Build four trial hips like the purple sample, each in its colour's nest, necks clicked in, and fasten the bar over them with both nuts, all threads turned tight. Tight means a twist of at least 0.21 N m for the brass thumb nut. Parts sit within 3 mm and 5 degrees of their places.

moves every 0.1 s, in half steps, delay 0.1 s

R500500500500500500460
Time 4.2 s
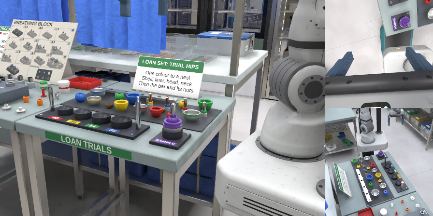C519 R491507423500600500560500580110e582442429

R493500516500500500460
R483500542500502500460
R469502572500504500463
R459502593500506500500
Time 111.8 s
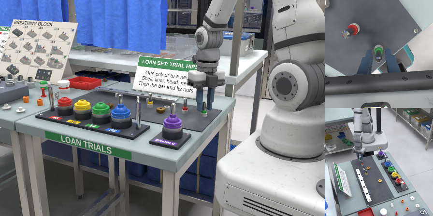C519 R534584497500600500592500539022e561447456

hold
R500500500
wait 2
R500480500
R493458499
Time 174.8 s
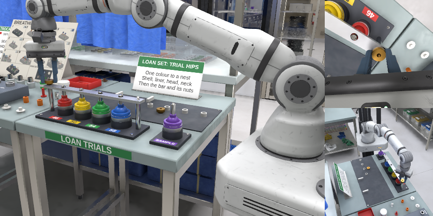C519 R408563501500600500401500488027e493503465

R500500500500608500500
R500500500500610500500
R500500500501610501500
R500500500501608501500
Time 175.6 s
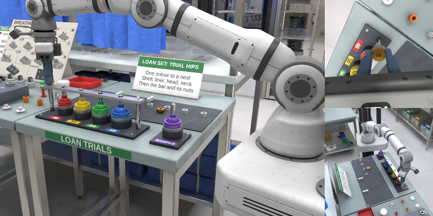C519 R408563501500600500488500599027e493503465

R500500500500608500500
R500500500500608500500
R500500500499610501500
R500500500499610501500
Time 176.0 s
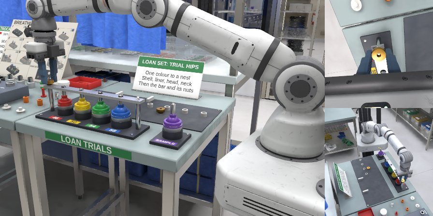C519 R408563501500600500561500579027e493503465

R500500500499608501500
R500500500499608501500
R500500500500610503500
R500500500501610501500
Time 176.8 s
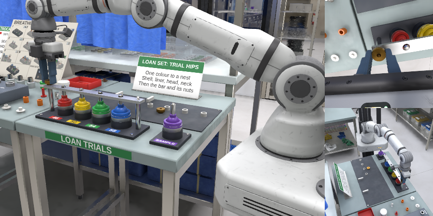C519 R408563501500600500579500439027e493503465

R500500500500608500500
R500500500500608500500
R500500500501604501500
R500500500501570501500
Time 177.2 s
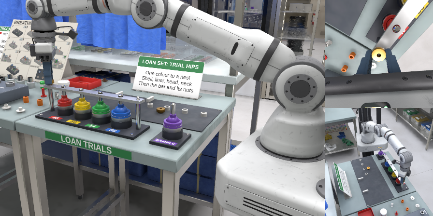C519 R408563501500600500513500401027e493504465

R500500500500530500500
R500500500500506500500
hold
R500500500500498500510
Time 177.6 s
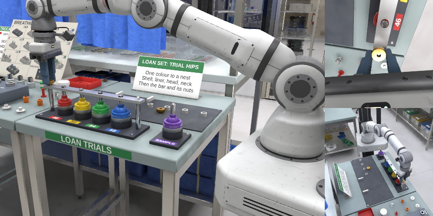C519 R408563501500600500481500402027e493504465

R500500500500498500509
R500500500500500500500
hold
R501500499500496500500
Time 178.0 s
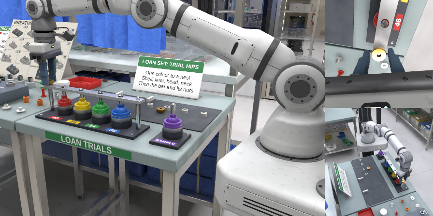C519 R407563501500600500482500402036e493504465

R501500499500460500500
R500500500500420500500
R500498500500396500500
R500498500500392500500
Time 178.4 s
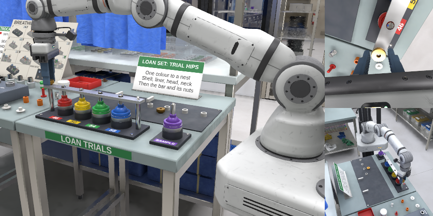C519 R408563501500600500510500400036e493503465

R500498500500392500500
R500500500500392500500
R501500501500390500500
R503500500500390500500
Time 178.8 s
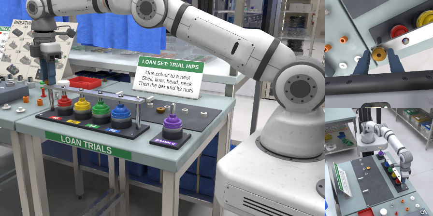C519 R407563501500600500577500436036e493503465

R501498499501392499500
R500498500501392499500
R500500500500390500500
R500500500500390500500
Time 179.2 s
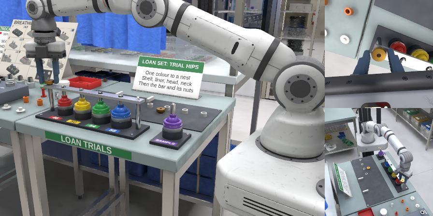C519 R408563501500600500600500509036e493503465

R500498500500392500500
R501500499501392499500
R501500501501392499500
R500498500500390500500
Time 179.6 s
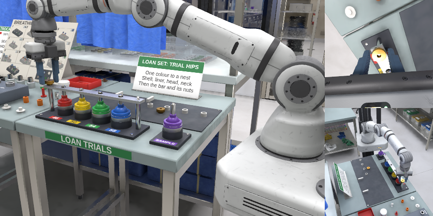C519 R408563501500600500564500577036e493503465

R500500500500390500500
R501500499500392500500
R501498499501392499500
R500498500501392499500
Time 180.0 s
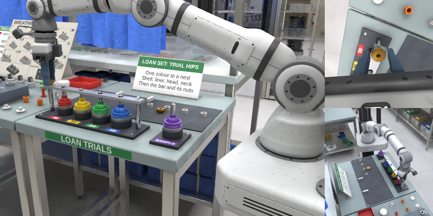C519 R408563501500600500491500600036e493503465

R500500500501390499500
R500500500500390500500
R500500500500392500500
R500498500500392500500
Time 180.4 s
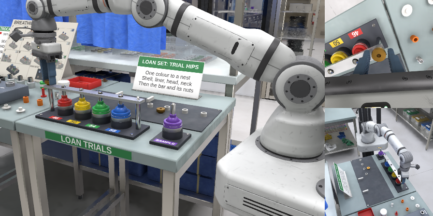C519 R408563501500600500423500563036e493503465

R500500500500390500500
R500500500500390500500
R500500500501392499500
R500498500501396499500
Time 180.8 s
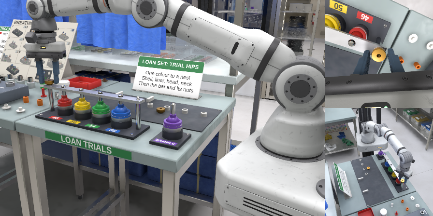C519 R408563501500600500400500490036e493503465

R501498499500430500500
hold
hold
R500500500500500500485
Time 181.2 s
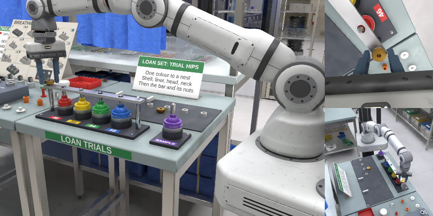C519 R408563501500600500418500443036e493503465

hold
hold
hold
hold
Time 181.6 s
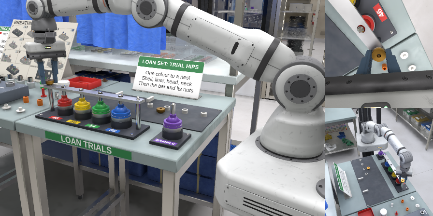C519 R408563501500600500418500443027e493503465

hold
R500498500500546500490
R500498500500592500500
R500498500500614500500
R500498500500616500500
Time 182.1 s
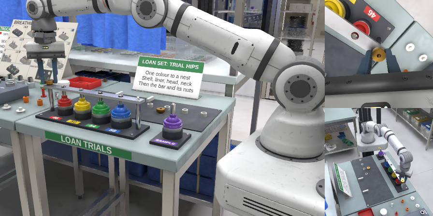C519 R408563501500600500402500482027e493503465

R500498500500616500500
R500498500501614501500
R500498500501614501500
R500498500500616503500
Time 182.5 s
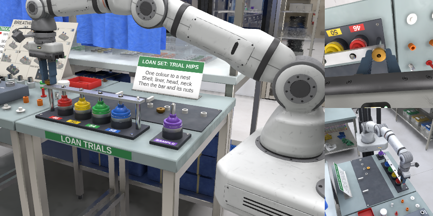C519 R408563501500600500420500560027e493503465

R500498500500616503500
R500498500501610501500
R500498500500580500500
R500498500500550500500
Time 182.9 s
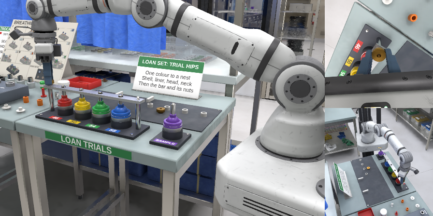C519 R408563501500600500487500599027e493503465

R500498500500534500500
R500498500500530500500
R500498500500528500500
R500498500500528500500
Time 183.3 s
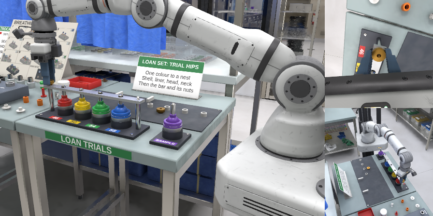C519 R408563501500600500512500599027e493503465

R500498500500528500500
R500498500500528500500
R500498500500528500500
R500498500500528500500
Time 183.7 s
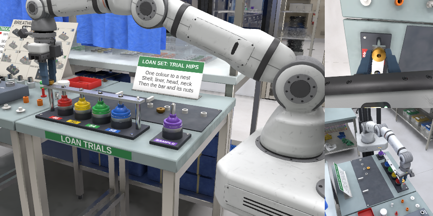C519 R408563501500600500532500595027e493504465

R500498500500528500500
R500498500500530500500
R500498500501530501500
R500498500501528501500
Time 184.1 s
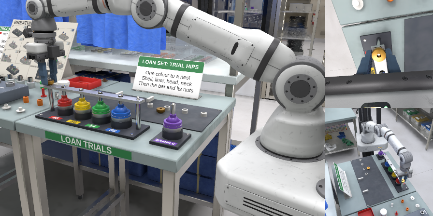C519 R408563501500600500551500586027e493504465

R500498500500528500500
R500498500500528500500
R500498500500528500500
R500498500500528500500
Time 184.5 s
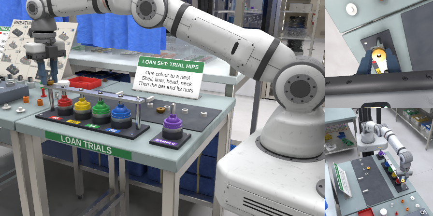C519 R408563501500600500568500574027e493503465

R500498500500530500500
R500498500500530500500
R500498500500528500500
R500498500500528500500
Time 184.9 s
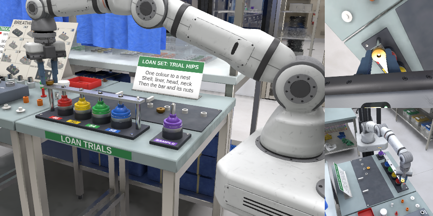C519 R408563501500600500582500558027e493504465

R500498500500528500500
R500498500500528500500
R500498500500530500500
R500498500500530503500
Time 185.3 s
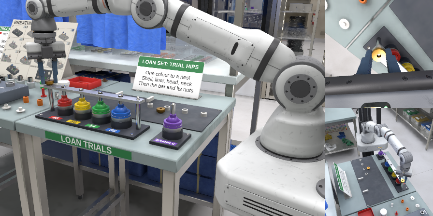C519 R408563501500600500592500540027e493504465

R500498500500528503500
R500498500500528500500
R500498500500528500500
R500498500500528500500
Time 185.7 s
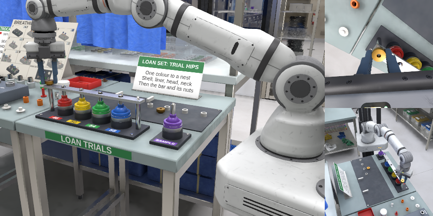C519 R408563501500600500598500520027e493503465

R500498500500528500500
R500498500500530500500
R500498500499530501500
R500498500499528501500
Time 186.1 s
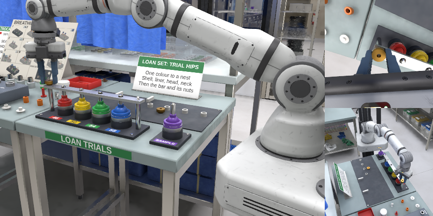C519 R408563501500600500600500499027e493503465

R500498500500528500500
R500498500500526500500
R500498500500518500500
hold
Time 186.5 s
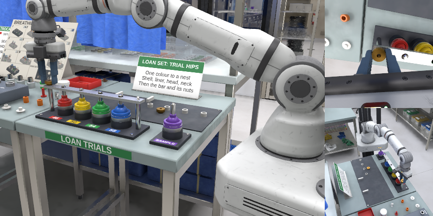C519 R408563501500600500598500480027e493504465

hold
R500498500500500500510
R500498500500500500509
hold
hold
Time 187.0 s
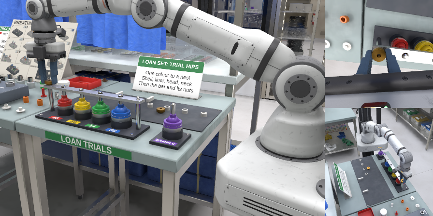C519 R408563501500600500598500478028e493504465

R501500499500492500500
R501500499500456500500
R500500500500416500500
R500500500500396500500
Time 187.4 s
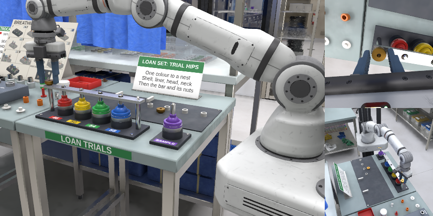C519 R408563501500600500600500490036e493503465

R500500500500392500500
R501498499500390500500
R500498500500390500500
R500500500501392499500
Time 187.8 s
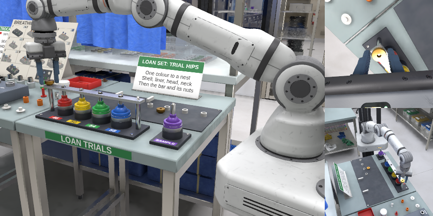C519 R408563501500600500578500562036e493503465

R501500501501392499500
R501500499500392500500
R501498499500390500500
R500498500500390500500
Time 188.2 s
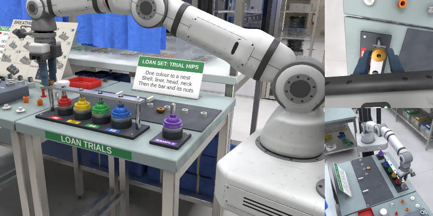C519 R408563501500600500512500599036e493503465

R500500500501392499500
R501500501501392499500
R500498500500390500500
R500498500500390500500
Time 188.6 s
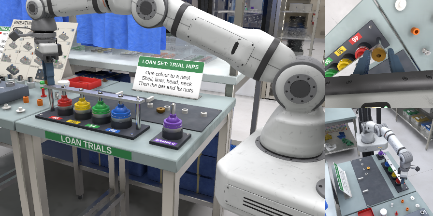C519 R408563501500600500438500579036e493503465

R500500500500392500500
R501500499500392500500
R500500500500392500500
R500498500500392500500
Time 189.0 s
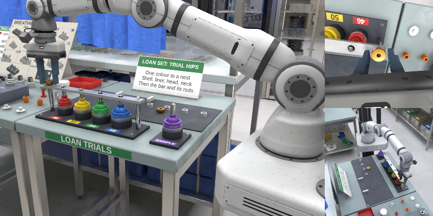C519 R408563501500600500401500512036e493503465

R500500500501398499500
R500500500500434500500
R500500500500474500500
hold
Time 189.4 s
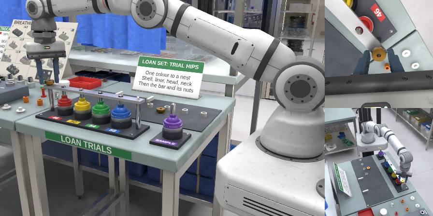C519 R408563501500600500415500448036e493504465

R501500499500500500486
hold
hold
R500498500
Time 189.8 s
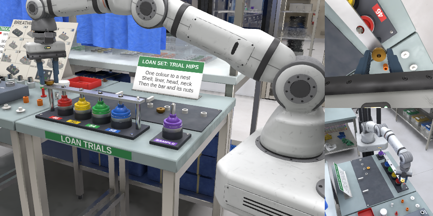C519 R408563501500600500416500446028e493503465

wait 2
R500498500501500501490
R500498500501502501500
R500498500500512500500
R500498500500522500500
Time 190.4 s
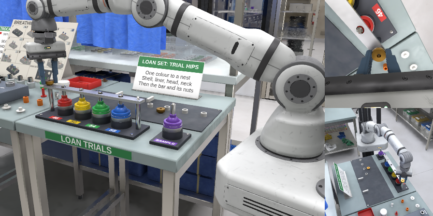C519 R408563501500600500416500446027e493503465

R500498500500528500500
R500498500500530500500
R500498500500530500500
R500498500500530500500
